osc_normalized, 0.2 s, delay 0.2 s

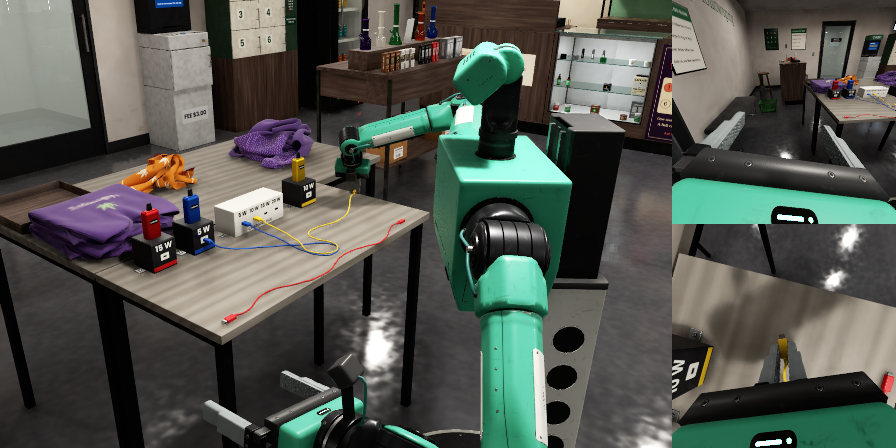R 330 -754 69, -8 -40 -91, -98 18 1, 12. L 451 619 302, 78 -62 -7, -62 -76 -21, 110. Base. Camera 340 1202 772, 2 -92 -39, -100 -3 1

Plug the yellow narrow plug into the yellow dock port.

[0.059, 0.057, 0.016, 0.002, 0.007, 0.227, 1.00, -0.002, 0.002, 0.000, 0.000, 0.000, 0.000, -1.00, 0.000, 0.000, 0.000]
